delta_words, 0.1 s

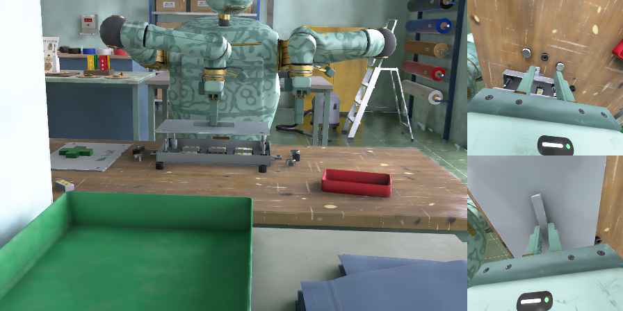R -52 270 1528, 0 100 1, -4 1 -100, 14. L 191 252 1498, 0 100 0, -4 0 -100, 38. Base. Camera 377, 1 24 97, 100 -2 0

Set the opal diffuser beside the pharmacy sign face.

R left 35 up 5 near 3 cw 4 close 13 L left 1 tipaway 0 B500500500
